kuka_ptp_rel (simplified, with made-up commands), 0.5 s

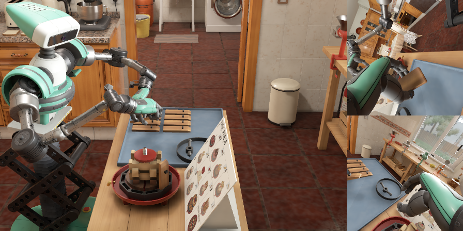R joints 57 61 -29 103 96 -62 -6, 551 -210 262, 13 38 -92, 75 57 34, 31, tips 15 24 125, 23 70 126, 6 69 125, -10 41 66, -22 39 59. L joints 70 56 -68 111 118 -53 -86, 440 43 125, 29 -41 -87, 46 85 -25, 40, tips 15 -17 125, 24 -71 126, 7 -72 125, -9 -41 57, -21 -41 52. Torso joints 226. Base. Camera 900 -1619 1030, -16 87 -46, 98 18 0

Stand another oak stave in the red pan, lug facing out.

R: PTP_REL {A1 4.27, A2 -13.79, A3 0.17, A4 -6.70, A5 15.01, A6 -12.44, A7 -30.29}
R: GRIP(30.3)
L: PTP_REL {A1 -3.75, A2 -12.05, A3 9.36, A4 -17.17, A5 18.27, A6 -20.29, A7 -32.59}
L: GRIP(24.7)
L: SET_thumb({thumb_x 0.3, thumb_y -0.7, thumb_z 0.1})
L: SET_ring({ring_x -0.6, ring_y -1.0, ring_z -0.5})
L: SET_little({little_x -0.4, little_y -1.1, little_z -1.0})
